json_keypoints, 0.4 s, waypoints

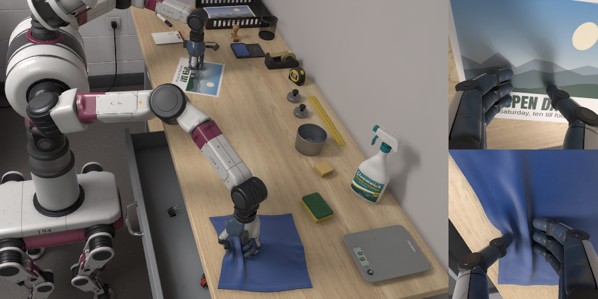R 551 -606 920, 0 0 -100, 98 -20 0, 30, tips 0 -25 145, 23 23 146, 0 23 146, -23 23 146. L 638 313 917, 1 0 -100, -36 -93 0, 50, tips 0 44 145, 23 -24 146, 0 -23 145, -23 -24 145. Camera 185 -1321 2029, 27 68 -68, 96 -27 11
{"right": {"points": [551.1, -606.2, 1039.8, 526.9, -601.5, 919.8, 575.6, -611.2, 919.9], "thumb": [0.0, -24.6, 144.9], "index": [23.0, 23.1, 146.4], "middle": [0.0, 22.8, 146.4], "ring": [-23.0, 23.0, 146.3]}, "left": {"points": [637.2, 312.7, 1037.1, 625.6, 280.2, 916.9, 650.8, 345.3, 917.2], "thumb": [0.0, 44.4, 144.8], "index": [23.0, -23.6, 145.8], "middle": [0.0, -23.1, 145.5], "ring": [-23.0, -23.8, 145.3]}}

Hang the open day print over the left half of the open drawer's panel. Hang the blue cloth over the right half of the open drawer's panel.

{"right": {"points": [551.1, -605.8, 1037.5, 533.7, -602.7, 917.4, 568.7, -609.2, 917.5], "thumb": [0.0, -17.2, 144.9], "index": [23.0, 16.6, 146.3], "middle": [0.0, 15.2, 146.4], "ring": [-23.0, 17.0, 146.3]}, "left": {"points": [638.7, 312.7, 1033.1, 632.4, 296.8, 913.1, 644.9, 329.5, 913.2], "thumb": [0.0, 26.6, 145.2], "index": [23.0, -20.2, 146.9], "middle": [0.0, -20.2, 146.9], "ring": [-23.0, -20.7, 146.8]}}
